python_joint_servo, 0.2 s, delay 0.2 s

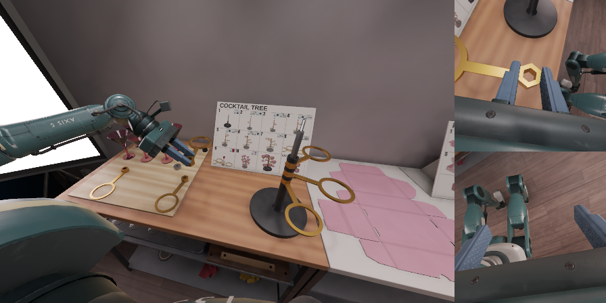R joints 145 72 -97 139 -43 106 -107, 215 -250 306, 0 0 -100, 0 -100 0, 110. L joints 55 93 -49 115 -48 64 -56, 390 299 224, 24 -70 -67, -95 -33 0, 27. Torso joints 330. Base. Head 25 34. Camera 109 38 497, 75 35 -56, 43 -90 0
right.servo_j([2.535, 1.255, -1.694, 2.424, -0.758, 1.846, -1.873])
right.gripper.move(0.110)
left.servo_j([0.966, 1.629, -0.860, 2.003, -0.833, 1.124, -0.981])
left.gripper.move(0.027)
torso.move(0.330)
base.move(0.000, 0.000, 0.000)
head.move(0.440, 0.600)

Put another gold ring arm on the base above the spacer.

right.servo_j([2.535, 1.258, -1.694, 2.427, -0.759, 1.845, -1.874])
left.servo_j([1.169, 1.350, -0.792, 2.039, -1.062, 1.206, -0.522])
left.gripper.move(0.000)
torso.move(0.331)
